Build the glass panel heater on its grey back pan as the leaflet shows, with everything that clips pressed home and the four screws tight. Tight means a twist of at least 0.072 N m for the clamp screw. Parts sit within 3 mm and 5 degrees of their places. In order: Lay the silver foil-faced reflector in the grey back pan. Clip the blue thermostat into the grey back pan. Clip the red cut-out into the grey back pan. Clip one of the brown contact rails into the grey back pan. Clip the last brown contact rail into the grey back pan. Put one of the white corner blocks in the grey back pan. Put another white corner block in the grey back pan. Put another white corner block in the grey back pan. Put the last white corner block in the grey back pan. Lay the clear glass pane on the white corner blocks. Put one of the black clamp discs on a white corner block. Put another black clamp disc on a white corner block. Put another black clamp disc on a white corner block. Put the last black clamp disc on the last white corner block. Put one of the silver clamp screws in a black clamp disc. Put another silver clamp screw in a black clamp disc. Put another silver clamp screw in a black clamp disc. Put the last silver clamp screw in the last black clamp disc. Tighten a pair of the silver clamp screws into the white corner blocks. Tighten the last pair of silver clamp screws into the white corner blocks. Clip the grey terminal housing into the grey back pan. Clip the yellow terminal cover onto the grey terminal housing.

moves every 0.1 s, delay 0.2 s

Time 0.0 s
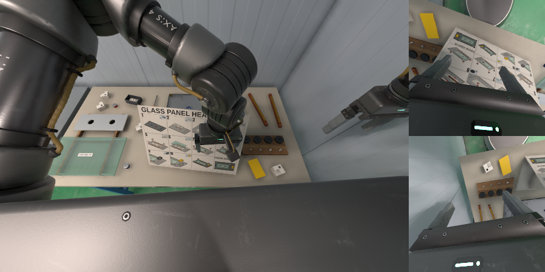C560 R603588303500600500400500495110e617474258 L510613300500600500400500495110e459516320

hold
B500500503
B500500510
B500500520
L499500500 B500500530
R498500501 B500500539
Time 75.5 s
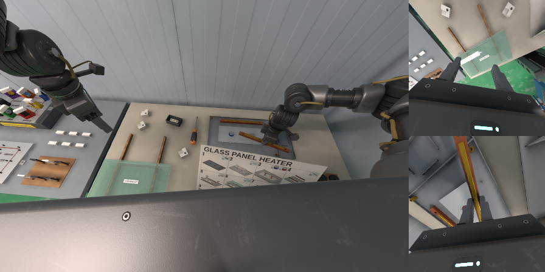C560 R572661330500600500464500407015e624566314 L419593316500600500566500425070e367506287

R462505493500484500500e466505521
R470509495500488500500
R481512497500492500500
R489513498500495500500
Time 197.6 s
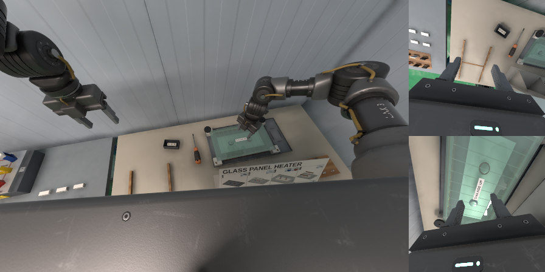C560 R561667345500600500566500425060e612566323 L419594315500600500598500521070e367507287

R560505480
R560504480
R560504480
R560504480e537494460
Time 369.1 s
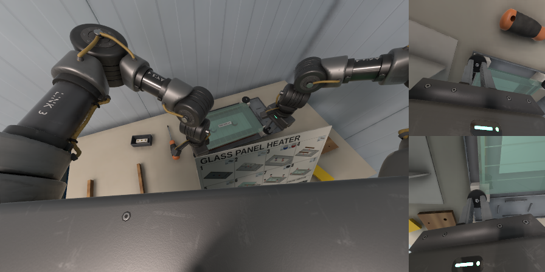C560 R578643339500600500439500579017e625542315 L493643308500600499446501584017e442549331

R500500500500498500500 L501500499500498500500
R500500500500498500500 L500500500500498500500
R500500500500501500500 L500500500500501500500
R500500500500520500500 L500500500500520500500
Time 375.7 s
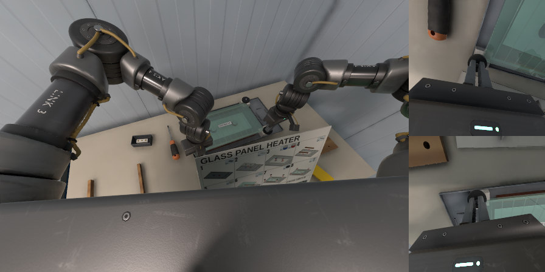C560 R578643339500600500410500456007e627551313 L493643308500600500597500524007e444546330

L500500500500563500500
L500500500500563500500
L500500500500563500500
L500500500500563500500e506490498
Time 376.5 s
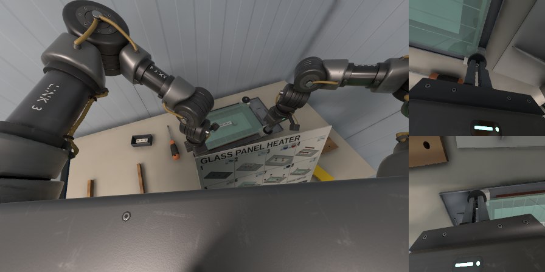C560 R578643339500600500410500456007e627550313 L493643308500600500518500402007e447539329

L500500500500563500500e505491498
L500500500500563500500
L500500500500564500500
L500500500500559500500
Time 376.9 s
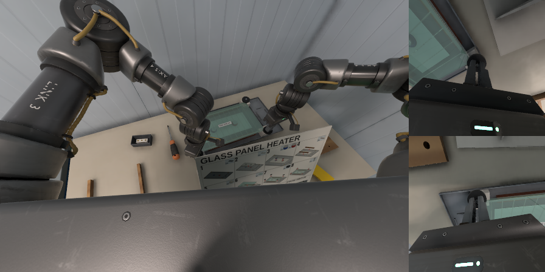C560 R578643339500600500410500456007e627551313 L493643308500600500440500420007e449536329

L500500500500540500500
hold
hold
hold
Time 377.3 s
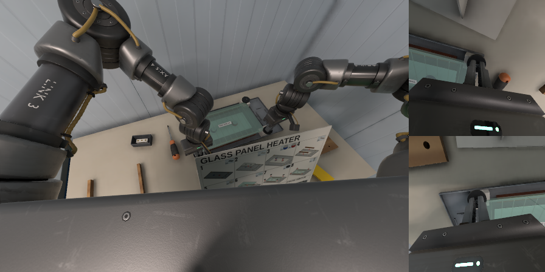C560 R578643339500600500410500456007e627551313 L493643308501600500407501464007e450535328

R500501500500500500512 L500500500500501500512
hold
hold
hold
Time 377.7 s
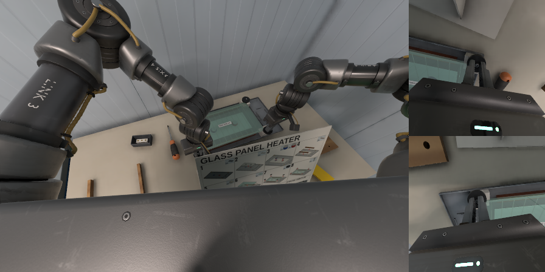C560 R578643339500600500410500456015e627551313 L493643308501600500406501465019e450535328

R500499500
R500494500 L500497500
R500489500e501490499 L499494500e500498499
R499485500500499500500e500486500 L499490501500499500500e499489498
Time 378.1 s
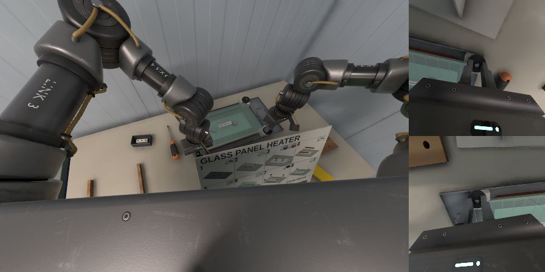C560 R578643339500600500410500456019e627550313 L493643308500600500406501465019e450535328

R498484499500497500540e497482501 L497489501500498500500
R493484498500491500540e495480503 L491489502500495500500
R489482496500483500540e493477504 L484491504500492500540
R482477495500474500535e490477506 L472494508500486500540
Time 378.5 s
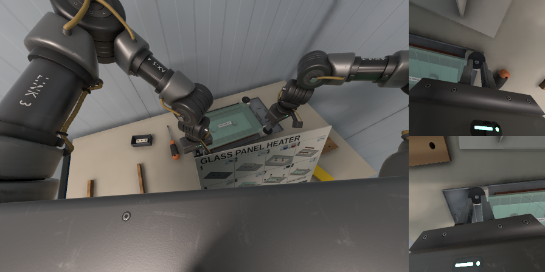C560 R578637338500600500412500452035e627544313 L492639308500600500407500463019e448531328

R477472493500467500500e487477507 L462497511500480500540
R475469492499463500500e483474508 L452498515500474500532
R474468492499461500500e480466507 L445498516500471500500
R474467492500461500500e478466506 L441498517500469500500
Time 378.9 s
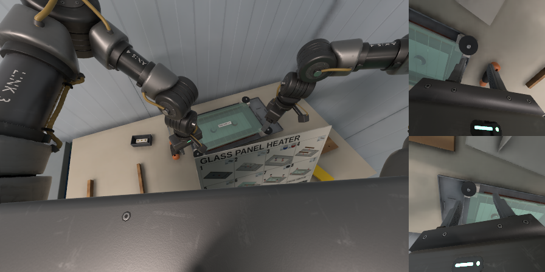C560 R570627336500600501438500422070e622535315 L479637313500600500419501441062e434529328

R473466491500460500500e481467504 L439498518500468500500
R473466491500460500500e480472504 L439498518500467500500e430504484
R474466491500460500500e480473503 L440498518500467500500e429510479
R474467492500461500500e480474501 L441498517500469500500e434510476
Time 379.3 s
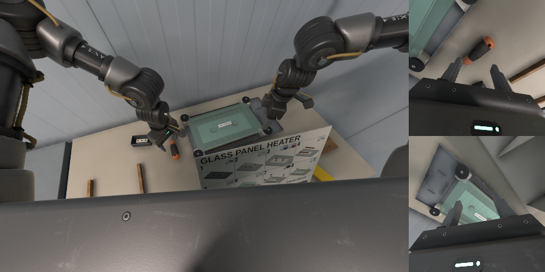C560 R560614333500600500486500401070e614522317 L457636320501600500450501413065e409528325

R475467492500461500500e481474500 L443498517500470500500e440513473
R476469492500463500500e481476499 L449500515500473501500e450512474
R478471493500466500500e483479499 L455503513500476501500
R482478494499472500500e485482498 L465509510500482501500
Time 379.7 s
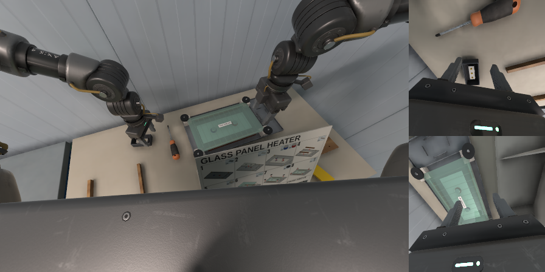C560 R550601330500600501537501407070e607512318 L435636327501600500488500401065e385533315

R487482496499478500500 L475513508500486500500
R491488497500485500500 L485516505500491500500
R494492498500490500500 L492516504e494517498
R497496499 L497512502e495516499
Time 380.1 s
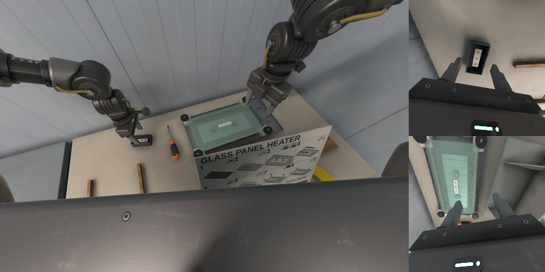C560 R545594328500600500564500423070e602506317 L424640330500600500509500400065e377537311

L499508500500499500500e496514499
Le498509499
hold
hold
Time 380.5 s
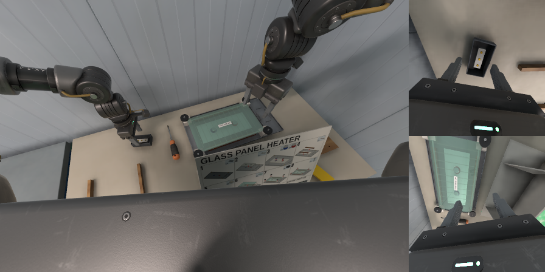C560 R544593328500600500567500426070e601506317 L423644330500600500511500401065e375543310

hold
L500500500
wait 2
L503502498500502500500
L505505496500503500500
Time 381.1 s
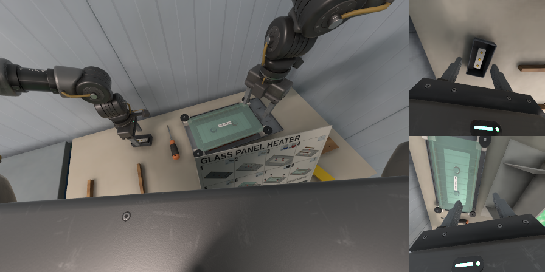C560 R544593328500600500567500426070e602505317 L423644330500600500511500401065e375543310

L505510496
L502513498
L500513499
L499510500
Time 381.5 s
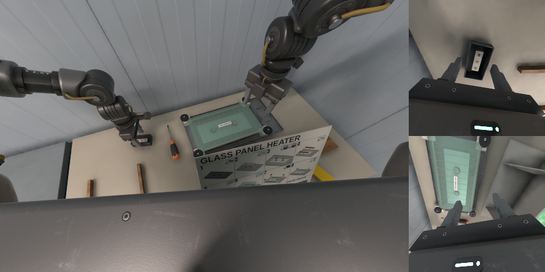C560 R544593328500600500567500426070e601505317 L425647329500600500508500400065e376545311

L500506500
hold
hold
L500499499500500500460
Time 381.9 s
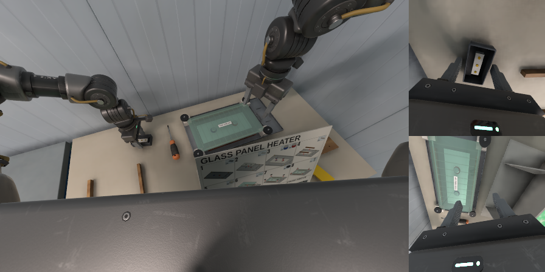C560 R544593328500600500567500426070e602505317 L425650329500600500508500400065e376547311

L500499499500500500460
L499500500500500500460
L500500500500500500460
L500500500500500500490
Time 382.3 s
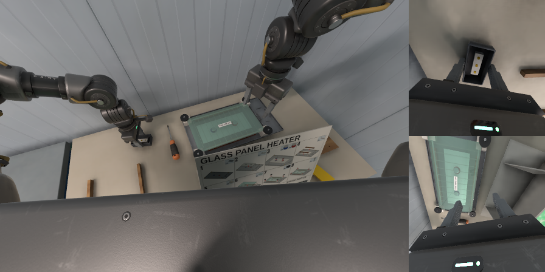C560 R544593328500600500567500426070e602505317 L425649329500600500508500400049e376547311

L500500500500500500490
L500500500500500500490
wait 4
R503497498 L500496500
R507492496e507489490 L500490500
R514484492e513481481 L500481500500499500500
R520478488e519479475 L499474501500497500500
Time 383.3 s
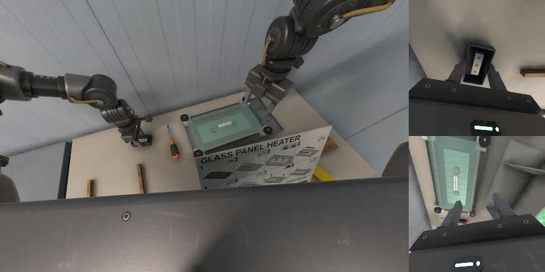C560 R545592327500600500567500426070e603504315 L425648329500600500508500400049e376546311

R524473484 L498472504500491500500
R526471484 L496475508500485501500
R524473486 L493482513500477501500
R520478489e519487473 L491487517500472500500e499491498
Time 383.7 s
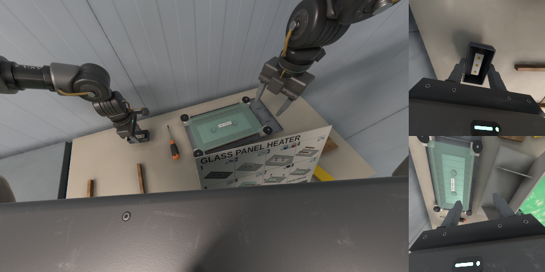C560 R553582323500600500567500426070e611497305 L424639331500600500518500402049e375540310

R513486493e511487479 L491493517500471500500e499495499
R507491495e505489484 L491496516500473500500e500498501
R503496497e502494492 L493499513500476500500e500501500
R501498499 L494500511500481500500
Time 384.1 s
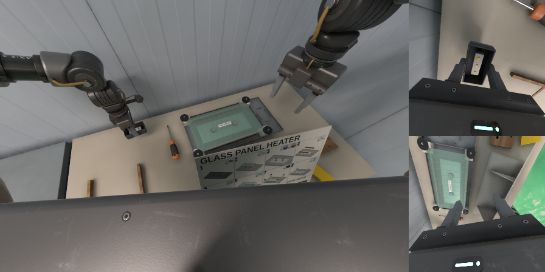C560 R559576319500600500567500425070e616493297 L420635337500600500552500415049e374538309

L496500507500488500500
L498500504500492500500
hold
hold
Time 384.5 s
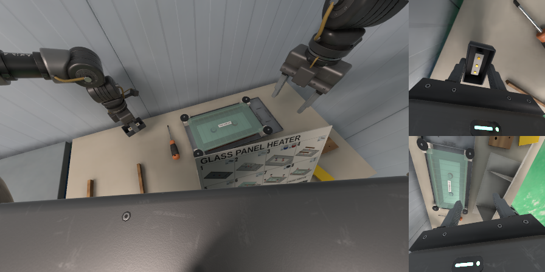C560 R559575319500600500567500426070e616492296 L419635340500600500568500427049e374538309

hold
B497500500
B487500500
B472500499
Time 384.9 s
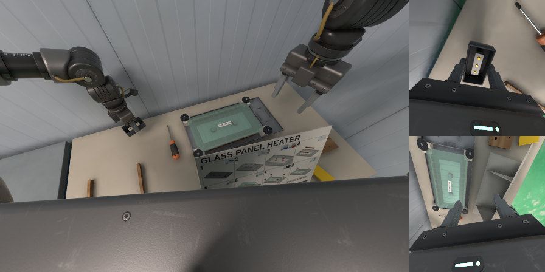C560 R559575319500600500567500425070e616492295 L419635340500600500569500428049e374538309

B458500498
L500496495 B447500497
B440500497
B437501497
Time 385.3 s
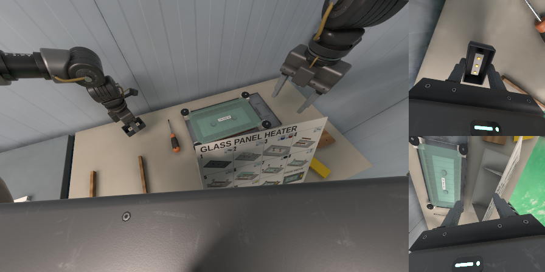C561 R559576319500600499567499426070e616492295 L419635340500600499569499427049e375538308

B438501498
L500501501 B444500500
B455500502
B467500500
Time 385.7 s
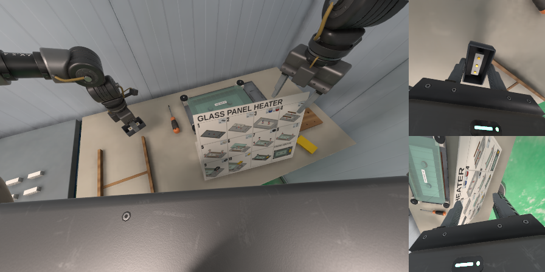C560 R559575319500600500567500425070e616492296 L419635340500600500569500427049e374538310

B481500499
R501502505 B494500497
B500500489
B501500477
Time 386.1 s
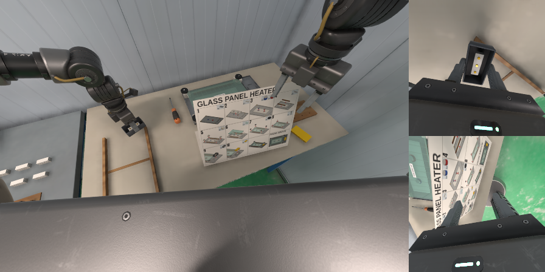C560 R559575319500600500567500426070e616492297 L419635341500600500569500427049e374538310

B500500463
R502499496 L502498498 B500500450
L503498499 B500500439
B500500431
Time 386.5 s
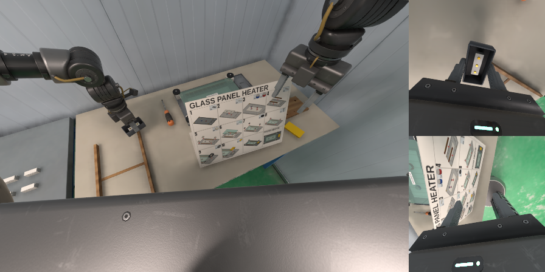C560 R559575319500600500567500426070e617492296 L419635340500600500569500427049e375538309

R501500501 B500500426
L500500501 B500500421
B500500420
B500500422
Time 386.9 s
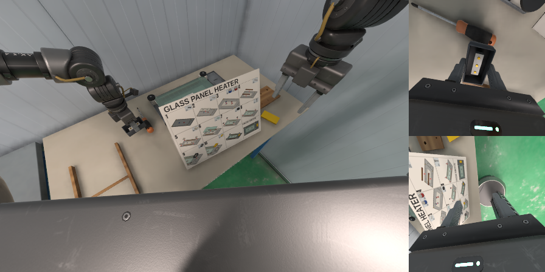C560 R560575318500600500567500425070e617492295 L419635340500600500569500427049e375538309

R501500499 B499500427
B499500432
B500500440
L499500499 B500500450
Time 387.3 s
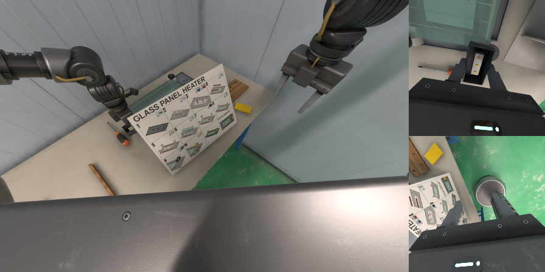C560 R559576319500600500567500426070e616492295 L419635340500600500569500427049e375538309

R499500500 B500500463
L499500499 B500500476
R498499500 L498500499 B501500488
L497500499 B508500490
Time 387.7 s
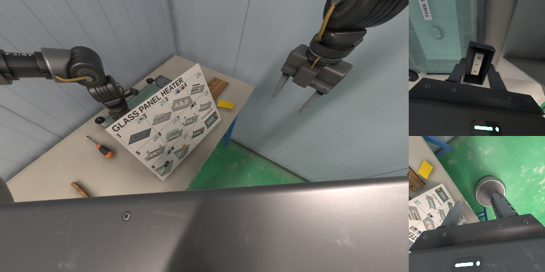C560 R559576319500600500567500425070e616492296 L419635340500600500569500427049e374538309

R498500501 B521500479
R500501502 L500501502 B538499463
L503502506 B550498451
B556497445
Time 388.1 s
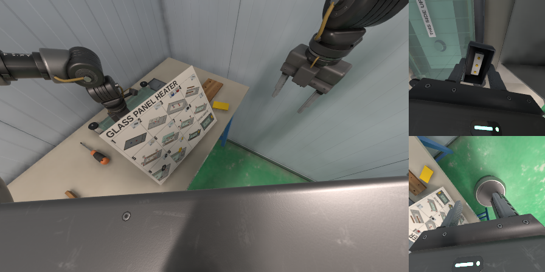C560 R559575319501600501567500426070e617492298 L419635341500600501569500427049e375539311

B555498446
B549498453
B536499465
B519500479
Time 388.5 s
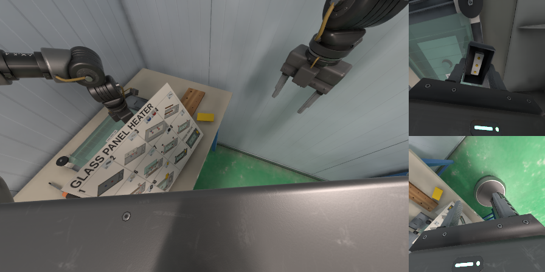C561 R559576318500600499567500425070e616492294 L419635340500600499569499427049e374538308

L499498495
R498498496
L498498496
hold
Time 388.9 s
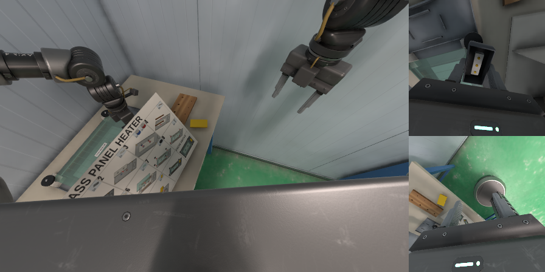C560 R559576319500600500567500426070e616492296 L419635340500600500569500427049e374538309

hold
R501501502
hold
hold
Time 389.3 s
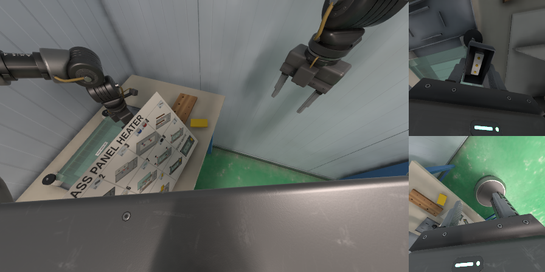C561 R559576319500600500567500425070e616492295 L419635340500600500569500427049e374538308

L500499499
hold
hold
L500500501500499500500
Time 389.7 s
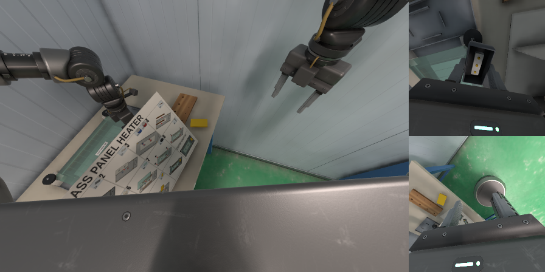C560 R559575319500600500567500426070e616492296 L419635340500600500569500427049e374538309

L499500501500497500500
L498500503500493500500
L496500506500489500500
L495500510500482500500
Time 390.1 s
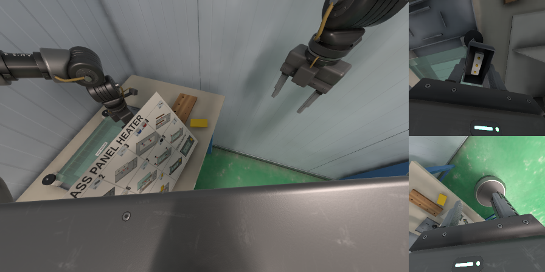C560 R559575319500600500567500426070e616492296 L418635341500600500572500430049e374539309

L493499514500475500500
L492499517500469500500
L490499520500464500500
L489500520500462500500
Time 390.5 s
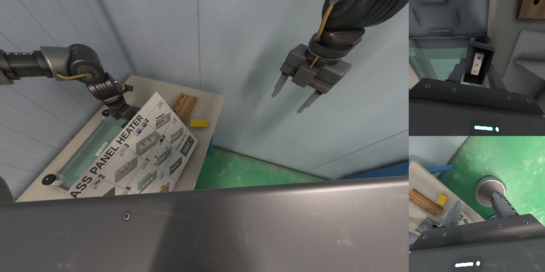C560 R559575319500600500567500425070e616492296 L416635346500600499589500455049e375540309

L489500521500462500500
L489500521500462500500
L489499521500462500500e506503505
L489499521501461501500e506502505
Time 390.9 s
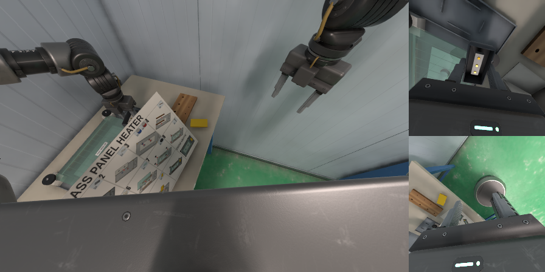C560 R559575319500600500567500426070e616492296 L412635354501600499600499504049e376543311

L489499521500461501500
L490500521500461500500e509501507
L489500521500462500500e511500508
L489501521501463500500e510501507
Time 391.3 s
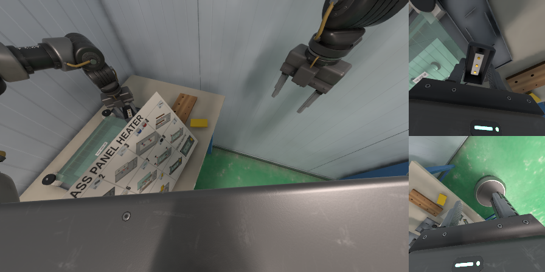C560 R559575319500600500567500425070e616492296 L408635362501600499585500553049e379544313

L490502519500465501500
L491506517500469500500
L493509514500474500500
L495512511500481500500
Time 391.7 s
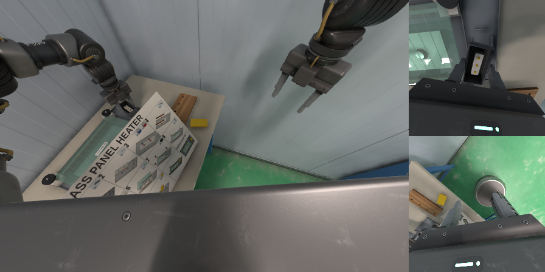C560 R559575319500600500567500426070e616492296 L404636369501600500552500585049e383545316

L496513507500486501500
L498511504501492500500
L499508501
L499504501500499500500
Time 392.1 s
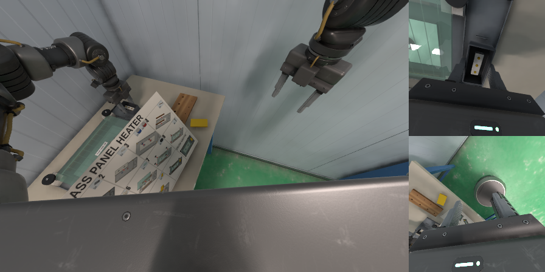C560 R559575319500600500567500426070e616492296 L403641373501600500534500594049e386549318

L500502500
hold
hold
hold
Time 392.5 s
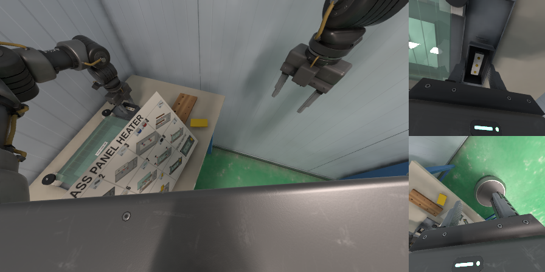C560 R559575319500600500567500426070e616492296 L402642373501600500533500594049e387550318

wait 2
L499504501
L498509501
L499512501
L500511501
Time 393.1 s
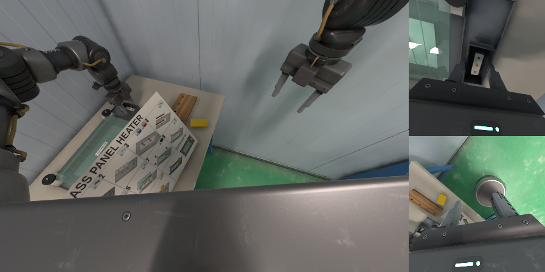C560 R559575319500600500567500426070e616492296 L402643373501600500533500594049e387551319

L500508501
L500506500
L500503499
hold
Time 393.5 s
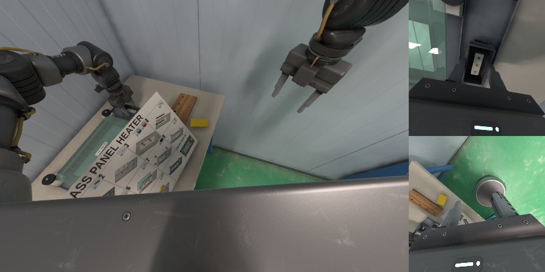C560 R559575319500600500567500426070e616492296 L402647373501600500533500594049e388554319

L500500500
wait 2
L500502500
L500505500
L500508499
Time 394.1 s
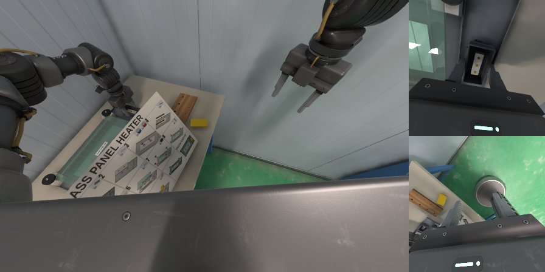C560 R559575319500600500567500426070e616492296 L402647373501600500533500594049e388554319

L500510500
L500513499
L500515499
L499516499
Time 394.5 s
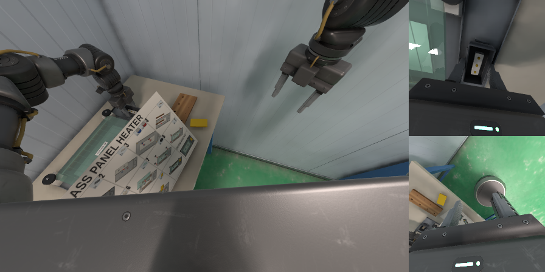C560 R559575319500600500567500426070e616492297 L402648374500600500533500594049e388555320

L499515499
L499511499
L499507499
L499503499
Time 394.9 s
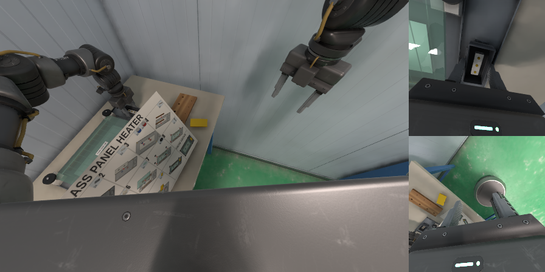C560 R559575319500600500567500426070e616492297 L401648374500600501533499594049e388555320

L499499499
hold
hold
L500499500
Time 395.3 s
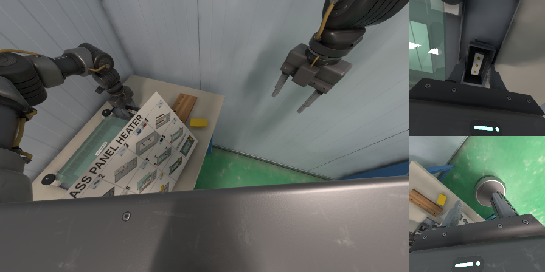C560 R559575319500600500567500426070e616492296 L402648373501600500533500594049e388554319

hold
L500499500
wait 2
L500499500
L500498500
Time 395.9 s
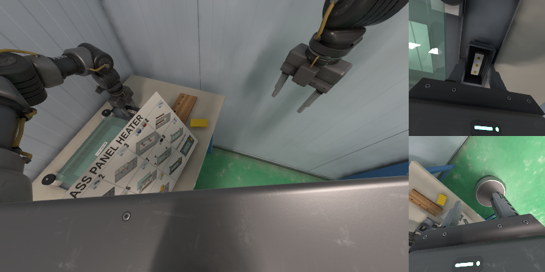C560 R559575319500600500567500426070e616492296 L402648373501600500533500594049e388554319

hold
hold
hold
L500496499
L500492499
